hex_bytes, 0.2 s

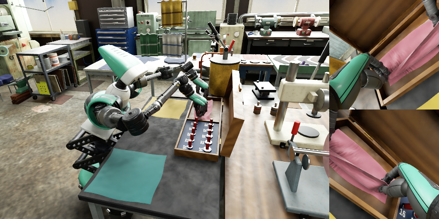R 174 574 1006, -1 100 0, 99 1 -14, 0, tips 14 40 126, 24 49 125, 7 53 127, -10 43 56, -22 42 51. L 216 574 1199, 0 100 0, -93 0 37, 0, tips 14 -46 122, 24 -53 126, 5 -52 125, -10 -43 56, -22 -42 51. Base. Camera 606, -2 47 88, 100 3 0

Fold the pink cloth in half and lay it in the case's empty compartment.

8008008007F37F47FFFFF800800800800800800800800800800800800800800800800800800800800800FFF800800800800800800800800800800800800800800800800800800
